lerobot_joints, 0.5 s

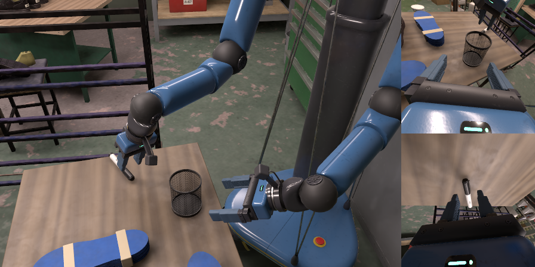R joints 2 19 76 -21 -90 98, 569 -311 66, 7 -37 -93, 98 -16 14, 42. L joints -6 6 78 66 -64 95, 534 -16 95, 32 -86 -41, -94 -35 0, 94. Torso joints 669. Camera 986 296 728, -60 -50 -62, -63 77 -1
{"right_j1.pos": 1.7, "right_j2.pos": 19.1, "right_j3.pos": 75.9, "right_j4.pos": -21.3, "right_j5.pos": -89.8, "right_j6.pos": 98.1, "right_grip.pos": 45, "left_j1.pos": -6.0, "left_j2.pos": 5.9, "left_j3.pos": 78.1, "left_j4.pos": 66.0, "left_j5.pos": -63.5, "left_j6.pos": 95.3, "left_grip.pos": 100, "t1.pos": 669.2}

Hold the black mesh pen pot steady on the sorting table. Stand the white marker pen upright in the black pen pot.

{"right_j1.pos": 2.9, "right_j2.pos": 26.1, "right_j3.pos": 60.0, "right_j4.pos": -19.9, "right_j5.pos": -88.9, "right_j6.pos": 99.7, "right_grip.pos": 45, "left_j1.pos": -18.1, "left_j2.pos": 11.7, "left_j3.pos": 65.3, "left_j4.pos": 69.3, "left_j5.pos": -50.3, "left_j6.pos": 92.8, "left_grip.pos": 100, "t1.pos": 669.2}
